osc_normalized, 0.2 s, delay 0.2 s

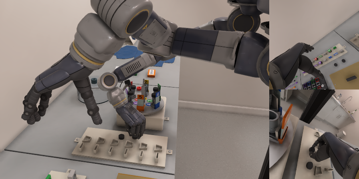R 432 -47 34, 0 0 -100, -94 34 0, 9, tips 15 28 124, 15 61 125, 6 44 71, -9 40 62, -21 39 56. L 498 344 359, 0 0 -100, -100 0 0, 96, tips 15 12 123, 21 -106 124, 4 -106 125, -13 -107 122, -28 -104 102. Base. Camera 302 710 612, 16 -88 -44, -98 -18 1

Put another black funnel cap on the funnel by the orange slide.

[-0.001, -0.125, 0.252, 0.001, -0.003, 0.058, 1.00, 0.000, 0.000, 0.000, 0.000, 0.000, 0.000, 0.000, 0.001, -0.014, -0.003, 0.000, -0.010, -0.002, 0.000, -0.006, 0.000, 0.000, 0.000, 0.000, 0.000, 0.000, -1.00, 0.000, 0.000, 0.000, 0.000, 0.000, 0.000, 0.000, 0.000, 0.000, 0.000, 0.000, 0.000, 0.000, 0.000, 0.000, 0.000, 0.000, 0.000]
